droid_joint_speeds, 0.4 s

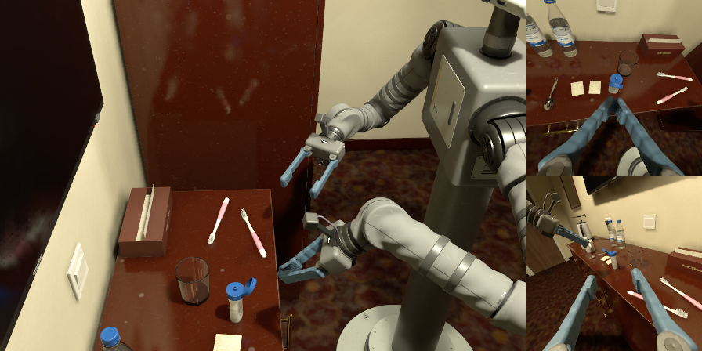R joints 19 28 -46 130 -163 50 -6, 451 76 178, 52 82 -25, 85 -53 -1, 70. L joints -10 74 9 133 -144 72 12, 494 370 183, 67 -15 -72, -21 -98 1, 0. Camera 538 1072 998, 0 -78 -62, -100 0 0

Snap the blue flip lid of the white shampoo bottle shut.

[0.16, -0.45, -0.13, -0.66, 0.10, -0.21, -0.24, 0.43, 0.19, -0.07, -0.35, -0.08, -0.13, -0.03, 0.00, 1.00]
